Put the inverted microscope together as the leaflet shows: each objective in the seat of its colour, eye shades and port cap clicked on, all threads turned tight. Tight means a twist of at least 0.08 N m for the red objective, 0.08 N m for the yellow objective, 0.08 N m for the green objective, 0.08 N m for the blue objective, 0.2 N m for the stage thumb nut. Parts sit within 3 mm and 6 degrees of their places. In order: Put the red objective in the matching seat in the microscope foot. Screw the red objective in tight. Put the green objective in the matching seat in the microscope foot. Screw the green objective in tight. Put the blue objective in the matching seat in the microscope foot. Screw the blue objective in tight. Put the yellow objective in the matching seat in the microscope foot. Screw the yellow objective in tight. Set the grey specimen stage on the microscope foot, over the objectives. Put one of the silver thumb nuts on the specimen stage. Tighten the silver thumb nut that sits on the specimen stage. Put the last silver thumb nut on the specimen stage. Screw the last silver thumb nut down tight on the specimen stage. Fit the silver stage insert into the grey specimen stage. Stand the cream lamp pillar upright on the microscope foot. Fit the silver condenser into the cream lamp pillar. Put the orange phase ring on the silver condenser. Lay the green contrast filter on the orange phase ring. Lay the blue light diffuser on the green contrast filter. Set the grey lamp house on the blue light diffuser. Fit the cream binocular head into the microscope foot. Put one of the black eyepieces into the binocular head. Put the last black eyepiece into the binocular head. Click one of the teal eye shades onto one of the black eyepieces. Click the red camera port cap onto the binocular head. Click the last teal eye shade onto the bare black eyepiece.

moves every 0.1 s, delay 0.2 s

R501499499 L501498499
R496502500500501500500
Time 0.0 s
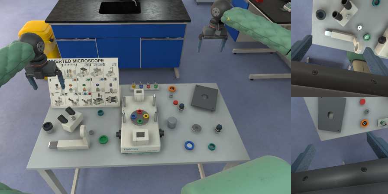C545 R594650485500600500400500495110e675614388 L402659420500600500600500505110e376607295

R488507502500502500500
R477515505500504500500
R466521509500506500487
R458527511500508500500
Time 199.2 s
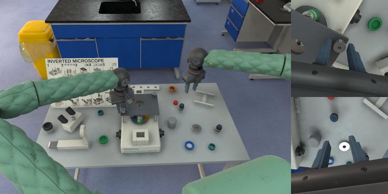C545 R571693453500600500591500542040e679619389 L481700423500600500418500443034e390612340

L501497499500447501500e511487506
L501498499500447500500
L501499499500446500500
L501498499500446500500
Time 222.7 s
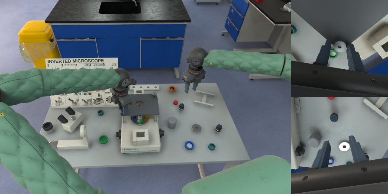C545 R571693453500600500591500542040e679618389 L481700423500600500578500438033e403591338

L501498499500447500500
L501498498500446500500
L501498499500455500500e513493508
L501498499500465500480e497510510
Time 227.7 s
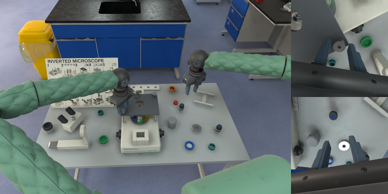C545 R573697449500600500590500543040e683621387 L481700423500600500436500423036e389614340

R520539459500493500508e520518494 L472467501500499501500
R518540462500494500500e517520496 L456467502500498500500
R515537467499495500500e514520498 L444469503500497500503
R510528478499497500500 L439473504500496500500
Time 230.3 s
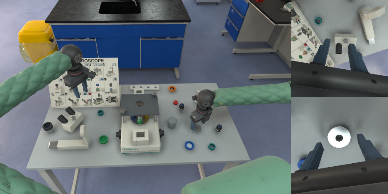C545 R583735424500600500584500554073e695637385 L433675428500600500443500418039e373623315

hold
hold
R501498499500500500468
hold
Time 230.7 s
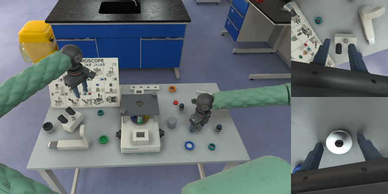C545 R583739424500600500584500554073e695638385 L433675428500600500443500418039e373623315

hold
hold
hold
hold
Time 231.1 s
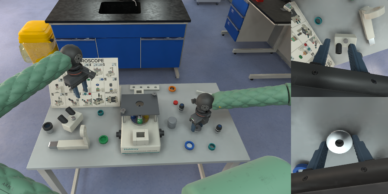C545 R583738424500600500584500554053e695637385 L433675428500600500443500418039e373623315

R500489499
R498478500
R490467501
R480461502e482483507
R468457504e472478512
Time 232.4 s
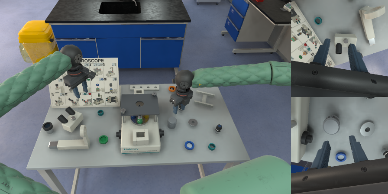C545 R554707429501600500584499554041e672620393 L433675428500600500443500418039e374623316

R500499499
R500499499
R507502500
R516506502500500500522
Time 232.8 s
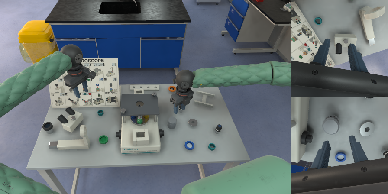C545 R554707429500600500584500554041e672620394 L433675428500600500443500418039e373623315

R529513505
R540520508500500500532
R545525509e528519492
R542527508e526519492
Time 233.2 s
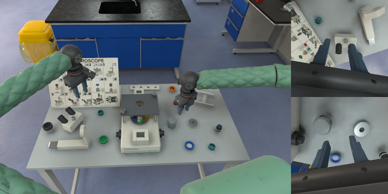C545 R565712431500600500584500554062e681625390 L433675428500600500443500418039e373623315

R532524506e519518495
R520520503500500500500e510515499
R509512501
R504506500
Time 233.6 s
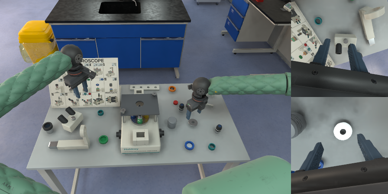C545 R579723434500600500584500554073e690631387 L433675428500600500443500418039e373623315

hold
hold
hold
hold
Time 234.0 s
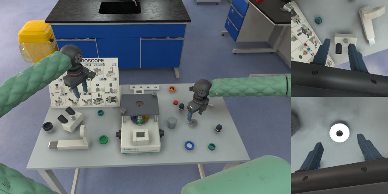C545 R579725434500600500584500554073e691632387 L433675428500600500443500418039e373623315

R500506499
R500515498
R501523498
R502525499 L502498499
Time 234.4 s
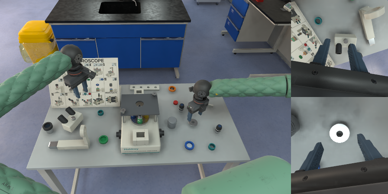C545 R579728434500600500584500554073e690634387 L433675428500600500443500418039e373623315

R501522499
R501517499e493509507
R501508499
R501502499
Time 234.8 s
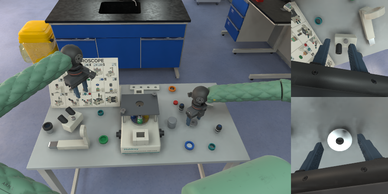C545 R579738434500600500584500554073e689638389 L433675428500600500443500418039e373623315

hold
R501499499500500501468
hold
hold
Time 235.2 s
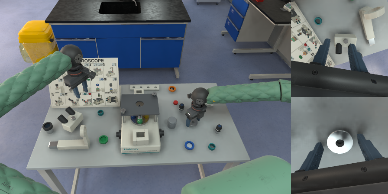C545 R579738434500600500584500554073e689638389 L433675428500600500443500418039e373623315

hold
hold
hold
hold
hold
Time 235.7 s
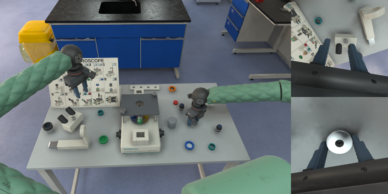C545 R579738434500600500584500554053e690638389 L433675428500600500443500418039e373623315

R500488499
R498475499
R488462499
R476456499e478480507
R463454501e467477512
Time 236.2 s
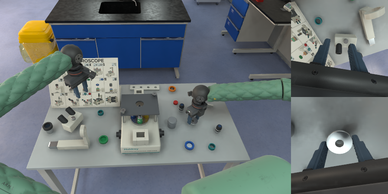C545 R577730434499600500584501554053e689635389 L433675428500600500443500418039e373623315

R455455501
R450458500
R447460501
R446464501e448484516
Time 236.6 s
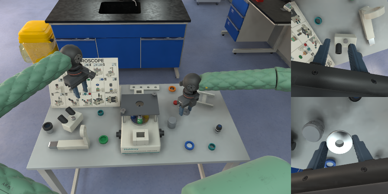C545 R559712435500600500584500554053e675625394 L433675428500600500443500418039e373623315

R446467500
R442468500
R440470500
R441475501500501500500e439493511
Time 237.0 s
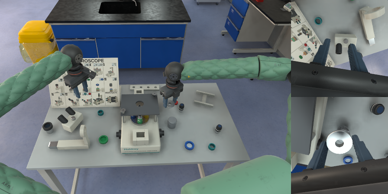C545 R535698436500600500584500554053e654617399 L433675428500600500443500418039e373623315

R441479501e438495509
R444489501
R452501500
R470510500501500501500
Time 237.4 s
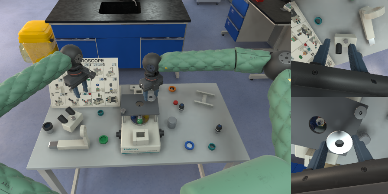C545 R510690438500600499585500553053e631614403 L433675428500600500443500418039e374623315

R487514500
R498510499
hold
hold
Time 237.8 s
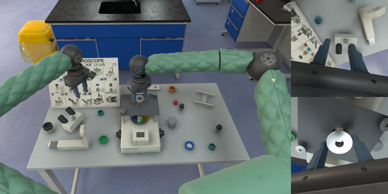C545 R502695438500600500585500553053e623617405 L433675428500600500443500418039e374622316

hold
hold
hold
R502500499
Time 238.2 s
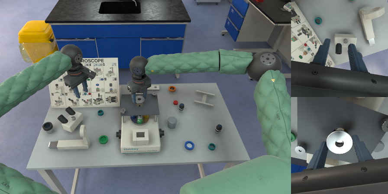C545 R501695438500600500585500553053e622617405 L433675427500600500443500418039e373623315

R502502499
R502503499
R501503499
R501503499500499500500
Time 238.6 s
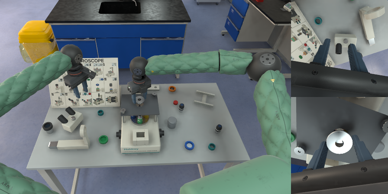C545 R502697438500600500585500553053e623618405 L433675428500600500443500418039e374622315

R502503499
R502504499
R502504499
R501504499
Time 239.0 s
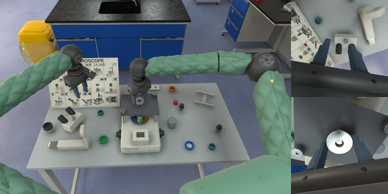C545 R502699438500600500584500554053e623619406 L433675428500600500443500418039e374622315

R501503499
R501503499
R501504499
R501504499
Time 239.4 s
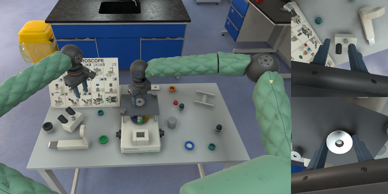C545 R502701438500600500584500554053e623620406 L433675428500600500443500418039e374622315

R502504499
R502502499
hold
R501501499
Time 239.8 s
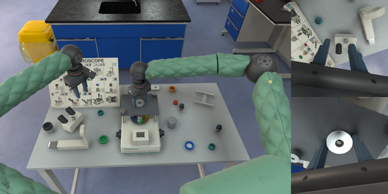C545 R502702438500600500584500554053e622621407 L433675427500600500443500418039e374622315

R501499499
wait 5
R501499499500500500511 L496491504500499500500
R501497499 L489483511500496500500
R501488499 L481472520500492500500
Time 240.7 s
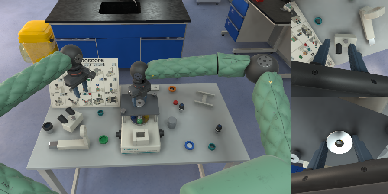C545 R502702438500600500584500554053e622621407 L433675428500600500443500418039e374622316

R498476497500501500504 L475466526500489500500
R487467489500504500500 L474465528501489500500
R472464479500507501493 L474468527501489501500
R458470471500509500500 L479480521500492501500
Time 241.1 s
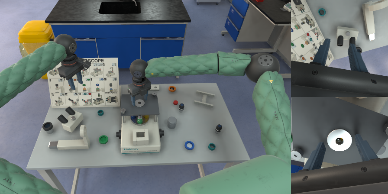C545 R500695437500600500585500552063e621617405 L423662439501600500455500411039e378616320

R450480466500512500491 L486492514500496501500
R445490463500513500500e442493491 L493499507
R444495462500514500492
R446498463500514500500
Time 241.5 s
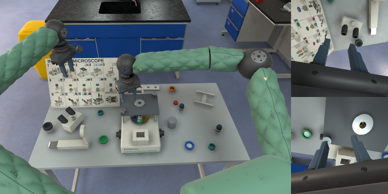C545 R482686426500600500592500540048e603610402 L416658446500600500462500407039e381613324

R448499463501515501500
R446502462501515501500
R446505462500513501500
R449507466500510500500
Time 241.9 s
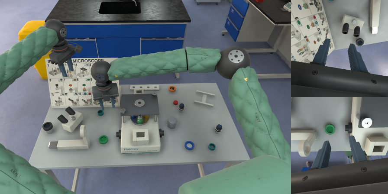C545 R458686412500600500598500520040e580608396 L416658446500600500462500408039e381613324

R457508471500508500497
R469509478500506501500
R482509486 L503498499500499500500
R493505493500501501500
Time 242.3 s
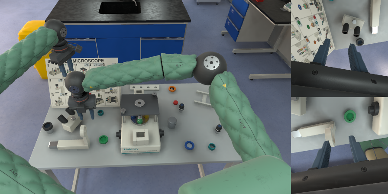C545 R437690399501600500600500506040e561611390 L416658446500600500462500408039e381613325

hold
hold
hold
hold
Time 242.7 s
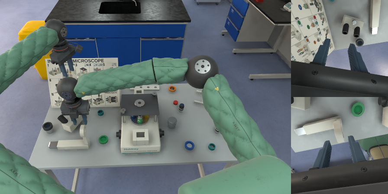C545 R434692397500600499600500504037e559612389 L416658446500600500463500407039e381612325

hold
hold
hold
hold
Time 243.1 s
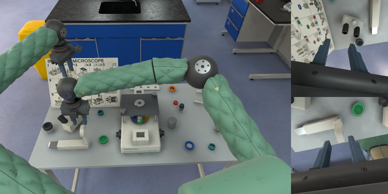C545 R434692397500600499600500504037e559612389 L416658446500600500463500407039e381613324

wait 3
R501506499
R501514498501500499500
R501521498 L502498499
R501523499
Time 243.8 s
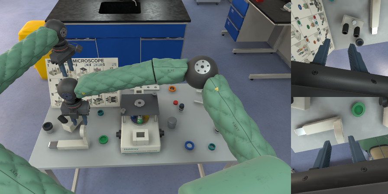C545 R434695397500600500600500504037e558613390 L416658446500600500463500407039e381613324

R502524499
R502523499
R501523499
R501523499
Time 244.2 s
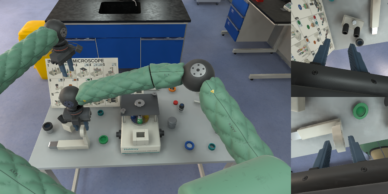C545 R434706397501600500600499504037e557617391 L416658446500600500463500407039e381612325

R501519499
R502516499
R502508499
R501502499
